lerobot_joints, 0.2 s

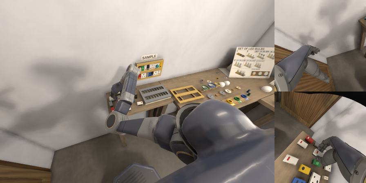R joints -24 61 64 80 -16 -115 -106, 545 -188 81, 12 -4 -99, 27 96 -1, 17, tips 15 31 124, 23 64 125, 6 63 125, -10 42 56, -22 41 52. L joints 83 93 -46 114 92 -97 32, 389 323 314, 0 0 -100, -100 0 0, 96, tips 15 12 123, 21 -106 124, 4 -106 125, -13 -107 122, -28 -104 102. Torso joints 522. Base. Head -35 45. Camera 100 -44 587, 58 -41 -70, -57 -82 0
{"right_j1.pos": -24.4, "right_j2.pos": 61.1, "right_j3.pos": 63.9, "right_j4.pos": 80.2, "right_j5.pos": -16.3, "right_j6.pos": -114.6, "right_j7.pos": -105.8, "right_grip.pos": 18, "right_thumb_x.pos": 15.4, "right_thumb_y.pos": 31.0, "right_thumb_z.pos": 124.1, "right_index_x.pos": 23.4, "right_index_y.pos": 63.7, "right_index_z.pos": 125.1, "right_middle_x.pos": 6.4, "right_middle_y.pos": 62.8, "right_middle_z.pos": 125.1, "right_ring_x.pos": -9.8, "right_ring_y.pos": 42.1, "right_ring_z.pos": 56.3, "right_little_x.pos": -22.0, "right_little_y.pos": 41.2, "right_little_z.pos": 51.7, "left_j1.pos": 83.0, "left_j2.pos": 93.4, "left_j3.pos": -45.9, "left_j4.pos": 114.0, "left_j5.pos": 91.7, "left_j6.pos": -97.3, "left_j7.pos": 31.7, "left_grip.pos": 100, "left_thumb_x.pos": 15.1, "left_thumb_y.pos": 12.0, "left_thumb_z.pos": 123.1, "left_index_x.pos": 21.1, "left_index_y.pos": -105.7, "left_index_z.pos": 124.2, "left_middle_x.pos": 4.0, "left_middle_y.pos": -106.2, "left_middle_z.pos": 125.3, "left_ring_x.pos": -12.5, "left_ring_y.pos": -106.9, "left_ring_z.pos": 121.5, "left_little_x.pos": -28.1, "left_little_y.pos": -104.4, "left_little_z.pos": 102.2, "t1.pos": 522.3, "forward.pos": 0.0, "left.pos": 0.0, "turn_left.pos": 0.0, "pan.pos": -34.6, "tilt.pos": 44.6}

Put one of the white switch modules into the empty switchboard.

{"right_j1.pos": -20.8, "right_j2.pos": 68.8, "right_j3.pos": 72.4, "right_j4.pos": 79.5, "right_j5.pos": -29.9, "right_j6.pos": -115.3, "right_j7.pos": -118.3, "right_grip.pos": 3, "right_thumb_x.pos": 16.4, "right_thumb_y.pos": 47.0, "right_thumb_z.pos": 119.1, "right_index_x.pos": 22.7, "right_index_y.pos": 57.3, "right_index_z.pos": 123.2, "right_middle_x.pos": 6.0, "right_middle_y.pos": 54.1, "right_middle_z.pos": 121.5, "right_ring_x.pos": -10.0, "right_ring_y.pos": 41.6, "right_ring_z.pos": 56.3, "right_little_x.pos": -21.4, "right_little_y.pos": 40.6, "right_little_z.pos": 52.4, "left_j1.pos": 83.0, "left_j2.pos": 93.5, "left_j3.pos": -45.9, "left_j4.pos": 113.9, "left_j5.pos": 91.8, "left_j6.pos": -97.4, "left_j7.pos": 31.7, "left_grip.pos": 100, "left_thumb_x.pos": 15.1, "left_thumb_y.pos": 12.0, "left_thumb_z.pos": 123.1, "left_index_x.pos": 21.1, "left_index_y.pos": -105.7, "left_index_z.pos": 124.2, "left_middle_x.pos": 4.0, "left_middle_y.pos": -106.2, "left_middle_z.pos": 125.3, "left_ring_x.pos": -12.5, "left_ring_y.pos": -106.9, "left_ring_z.pos": 121.5, "left_little_x.pos": -28.1, "left_little_y.pos": -104.4, "left_little_z.pos": 102.2, "t1.pos": 521.4, "forward.pos": 0.0, "left.pos": 0.0, "turn_left.pos": 0.0, "pan.pos": -34.6, "tilt.pos": 44.6}
